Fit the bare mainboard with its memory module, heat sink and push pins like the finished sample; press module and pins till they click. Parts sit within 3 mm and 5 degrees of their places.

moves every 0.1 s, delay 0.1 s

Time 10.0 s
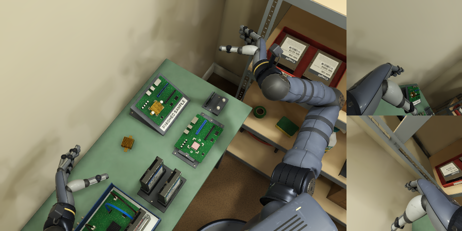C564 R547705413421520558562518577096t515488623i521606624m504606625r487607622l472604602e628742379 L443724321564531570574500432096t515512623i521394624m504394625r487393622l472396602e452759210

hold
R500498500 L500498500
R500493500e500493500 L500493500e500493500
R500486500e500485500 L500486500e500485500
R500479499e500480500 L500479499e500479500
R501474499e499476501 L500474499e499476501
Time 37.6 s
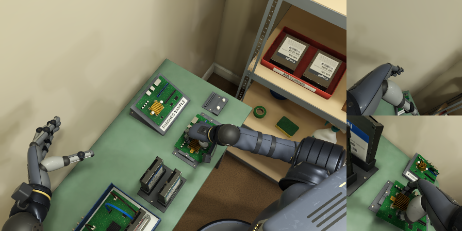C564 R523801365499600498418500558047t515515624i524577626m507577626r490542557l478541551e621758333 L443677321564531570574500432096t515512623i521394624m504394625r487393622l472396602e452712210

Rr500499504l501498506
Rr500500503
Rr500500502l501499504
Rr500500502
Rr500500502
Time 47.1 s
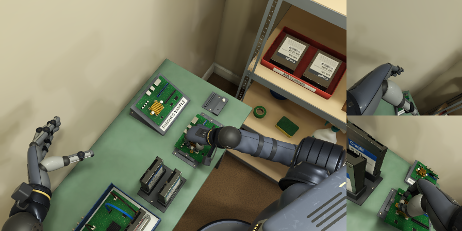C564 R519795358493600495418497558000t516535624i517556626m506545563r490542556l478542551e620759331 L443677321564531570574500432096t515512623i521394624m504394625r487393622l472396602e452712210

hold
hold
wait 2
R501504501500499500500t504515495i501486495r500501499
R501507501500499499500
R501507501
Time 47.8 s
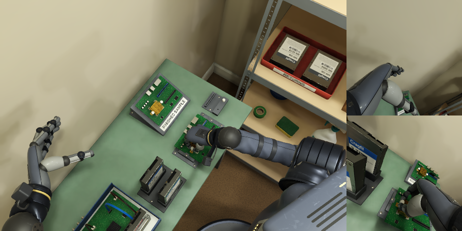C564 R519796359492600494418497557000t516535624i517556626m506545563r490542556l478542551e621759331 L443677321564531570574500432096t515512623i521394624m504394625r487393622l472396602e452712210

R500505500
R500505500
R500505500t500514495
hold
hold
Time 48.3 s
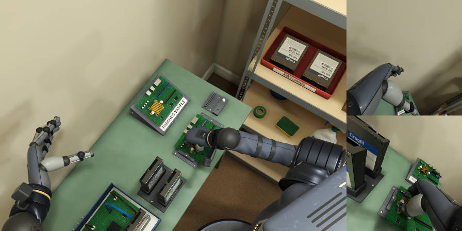C564 R519799359493600494418498557000t518536624i516557626m506545563r490543556l478542551e621759330 L443677321564531570574500432096t515512623i521394624m504394625r487393622l472396602e452712210

hold
R500502500t501523491i505476489m500500501r500500501
R500503499t502533484i507466481
R501505499t502534483i507465480
R501506500
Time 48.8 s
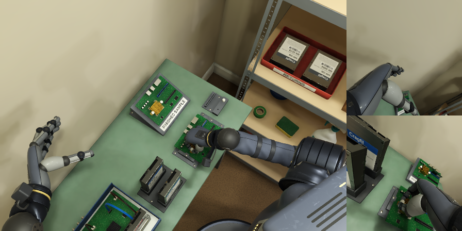C564 R519800359493600495418497557000t518537624i516557626m506545563r490543556l478542551e621759330 L443677321564531570574500432096t515512623i521394624m504394625r487393622l472396602e452712210

R501507500m500500499r500500499
R501509500i507465480
R501510500
R502510500
hold
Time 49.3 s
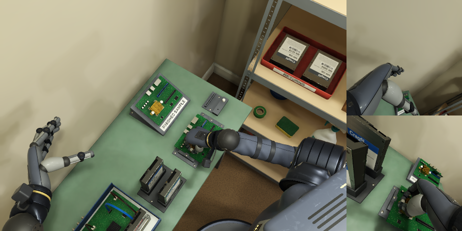C564 R519801359493600495418497557000t518538624i516557626m506545563r490543556l478542551e621759330 L443677320564531570574500432096t515512623i521394624m504394625r487393622l472396602e452712210

hold
R501506500
hold
hold
R501501500t500533483
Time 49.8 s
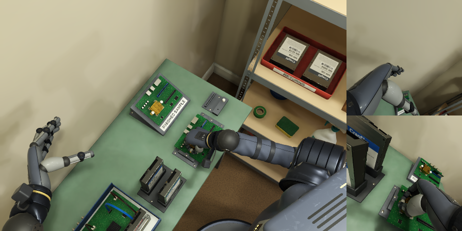C564 R519802359493600495418497557000t518537624i516557626m506545563r490543556l478542551e621759329 L443677321564531570574500432096t515512623i521394624m504394625r487393622l472396602e452712210

R502496500
R501496500
hold
R501497500
hold
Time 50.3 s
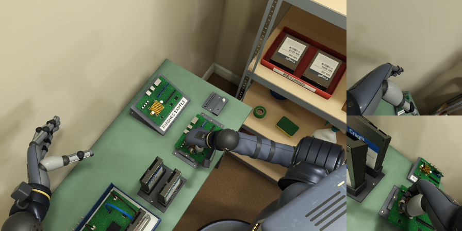C564 R519801359493600494418498557000t516537624i516557626m506545563r490543556l478542551e621759330 L443678321564531570574499432096t515512623i521394624m504394625r487393622l472396602e452712210

Rt502525489i506472486
Rt501509497i502490496
Rt500499500i500501500
Rt500498500i500502500
Rt500497500i500503500
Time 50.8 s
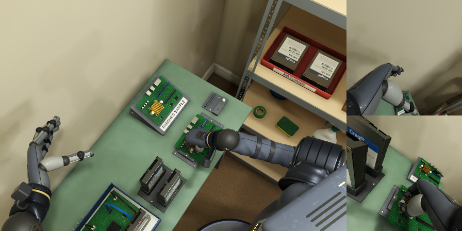C564 R519801359493600494418498557001t516536624i516559626m506545563r490543556l478542551e621759330 L443677321564531570574500432096t515512623i521394624m504394625r487393622l472396602e452712210

Rt500496500i500503500
Rt499494500i499505499m500499505r500500503l501498502
Ri499504499m500499504r500499504l500499503
Ri499502499m500499508r500498507l501498506
Rt499498500r500499504l500499505
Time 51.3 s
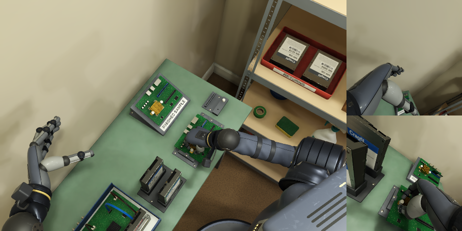C564 R519800359493600494418498557009t516530624i515564625m507544566r490542558l479541553e621759330 L443677321564531570574500432096t515512623i521394624m504394625r487393622l472396602e452712210

Rt499501500m500500507r500499506l501499505
Rt500508499i501494499m500500503r500500503l500500502
Rt500512497i501490497m500500498r500500498l500501498
Rr500500497l501500497
Rt499494501i499504501m500500502r500500502l500500501
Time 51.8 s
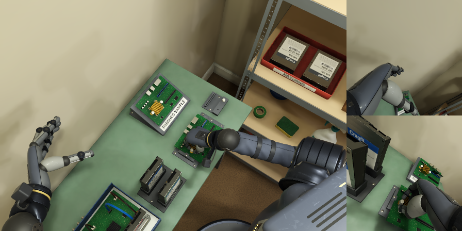C564 R519801359493600494418498557002t516535623i516560624m507543573r490541564l479540558e621759330 L443677321564531570574500432096t515512623i521394624m504394625r487393622l472396602e452712210

R500498500t499492502i499506502m500500502r500500502l500500502
R500491500t499491502i499507502l500500502
R501483501t499494501i500503501m499500501r500500501l500500501
R504481507500501500500i500499500
R509484514500502500500t499500500i500499500
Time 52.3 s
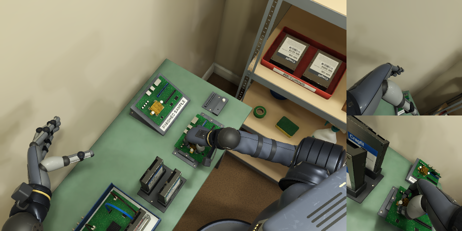C564 R519797359493600494418498557012t515528625i515565626m507543573r490541565l479540559e621759331 L443677321564531570574500432096t515512623i521394624m504394625r487393622l472396602e452712210

R517491527499505500500t500502500
R525497538499507500500
R529500545500508500500
R530500546501508500500e518483513
R530500547500508500500e516484512
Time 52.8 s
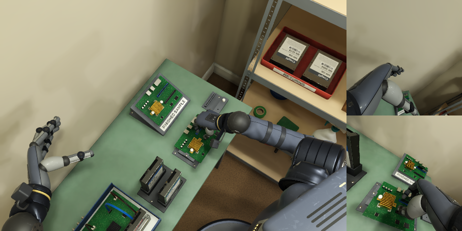C564 R529792375493600494424498565010t515528625i515564626m506543574r490541566l478540559e628753336 L443677321564531570574500432096t515512623i521394624m504394625r487393622l472396602e452712210

R530500547500509500500e513486510
R530500547500509500500e510488509
R530500546501509500500e508489509
R529501545501508500500e505490509
R527505542500507500500
